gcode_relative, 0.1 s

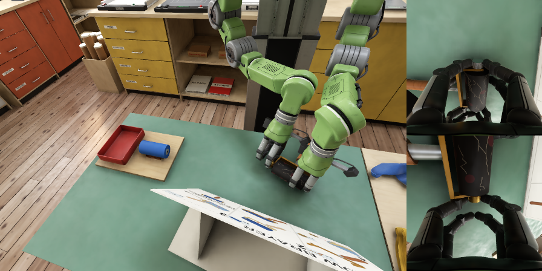R 451 -44 29, 32 -20 -93, 80 -46 38, 20, tips 19 -17 146, 18 19 147, -18 8 143, -18 -8 143. L 514 69 32, 0 0 -100, 85 -53 0, 16, tips 19 22 146, 18 -10 147, -18 -40 146, -18 36 146. Base. Camera 884 -123 603, -65 -20 -73, -21 97 -8

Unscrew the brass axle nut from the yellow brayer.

T1 G91 G1 X0.6 Y-0.2 Z0.2 A5.5 B8.8 C0.3 S24.3
T1 M100 (thumb) 0.0 -1.5 0.1
T1 M100 (index) 0.0 1.4 0.5
T1 M100 (middle) 0.0 1.3 0.0
T1 M100 (ring) 0.0 -1.4 0.0
T2 G91 G1 X0.0 Y0.0 Z0.0 A0.0 B0.0 C0.0 S1.0
